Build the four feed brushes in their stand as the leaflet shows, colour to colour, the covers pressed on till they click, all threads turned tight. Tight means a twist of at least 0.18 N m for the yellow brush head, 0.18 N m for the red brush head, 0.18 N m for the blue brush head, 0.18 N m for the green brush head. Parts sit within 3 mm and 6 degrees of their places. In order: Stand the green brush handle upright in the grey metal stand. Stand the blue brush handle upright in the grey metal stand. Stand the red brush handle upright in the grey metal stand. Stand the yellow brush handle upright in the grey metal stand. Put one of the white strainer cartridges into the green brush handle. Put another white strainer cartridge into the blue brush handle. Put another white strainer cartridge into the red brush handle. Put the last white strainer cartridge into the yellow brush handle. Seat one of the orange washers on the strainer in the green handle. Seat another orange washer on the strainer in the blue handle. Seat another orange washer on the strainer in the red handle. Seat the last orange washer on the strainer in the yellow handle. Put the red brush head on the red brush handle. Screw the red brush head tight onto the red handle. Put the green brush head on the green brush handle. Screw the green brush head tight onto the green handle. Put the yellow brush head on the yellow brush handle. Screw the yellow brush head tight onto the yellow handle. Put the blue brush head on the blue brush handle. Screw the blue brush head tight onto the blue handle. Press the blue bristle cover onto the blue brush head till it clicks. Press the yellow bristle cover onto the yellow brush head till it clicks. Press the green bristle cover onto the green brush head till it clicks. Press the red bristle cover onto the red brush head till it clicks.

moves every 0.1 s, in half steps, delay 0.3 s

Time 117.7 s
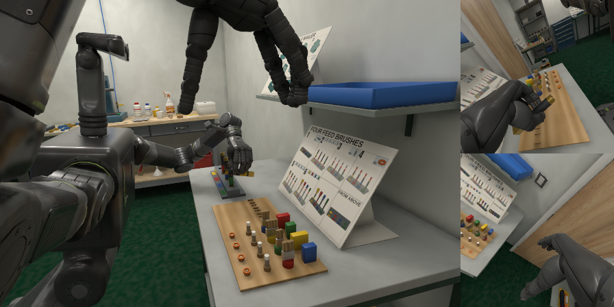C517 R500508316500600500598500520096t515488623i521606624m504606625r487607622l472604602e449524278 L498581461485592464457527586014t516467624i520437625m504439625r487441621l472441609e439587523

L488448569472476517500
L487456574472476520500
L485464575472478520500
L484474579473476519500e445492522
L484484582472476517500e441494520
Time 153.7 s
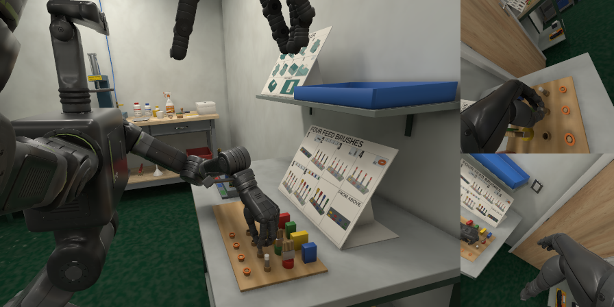C517 R500494316501600500598499520096t515488623i521606624m504606625r487607622l472604602e449510279 L512605388500600500440500580004t515463624i524444626m506443625r490459565l479461559e462583472

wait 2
L499474501
L499450504t500495499i500503499m500502499r499499499l500499499
L497434511500498500500
L495438528500496500500
L489446560500492500500
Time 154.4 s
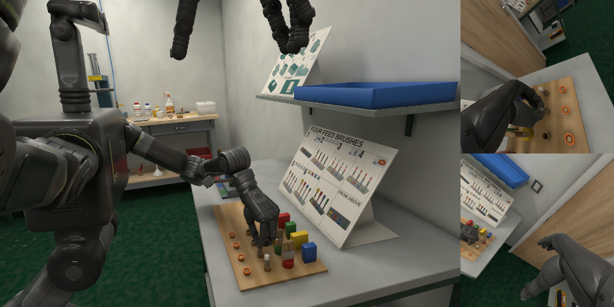C517 R500494316501600500598499520096t515488623i521606624m504606625r487607622l472604602e449510279 L512604388500600500440500580004t515462625i524444625m506443625r491460562l479461556e462583471

L484456588500488500500
L481462608499484501500
L479466613499484501500
L480468615501484501500
L480470615501484501500
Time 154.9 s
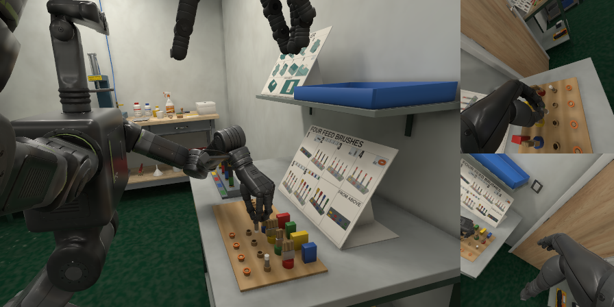C517 R500494316501600500598499520096t515488623i521606624m504606625r487607622l472604602e449510279 L510590397501600500436500577004t514462625i524444625m506443625r490459561l478460555e463578478

L480470615501484501500
L480468615500484500500
L480468615500484500500
L480468615501484501500
L480470615501484501500
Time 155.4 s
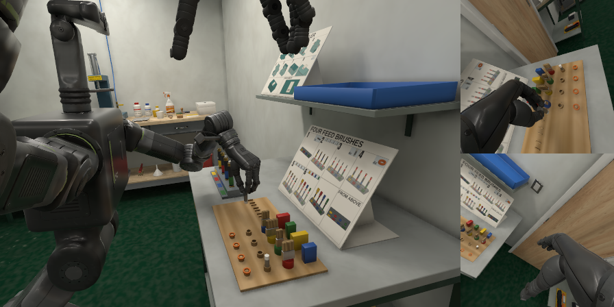C517 R500494316501600500598499520096t515488623i521606624m504606625r487607622l472604602e449510279 L505583425500600500426500567004t514462625i524444625m506443625r490459561l478460555e455578498

L480470615501484501500
L480470615500484500500
L480468615500484500500
L480470615500484500500
L481472616501484501500
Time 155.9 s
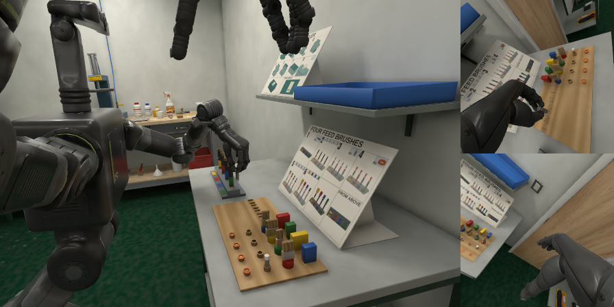C517 R500494316501600500598499520096t515488623i521606624m504606625r487607622l472604602e449510279 L500575452500600500417500556004t514462625i524444625m506443625r490459561l478460555e442574516

L481476616501484501500
L480482618500484503500
L479488619500484500500
L480494618500484500500
L480498618500484500500
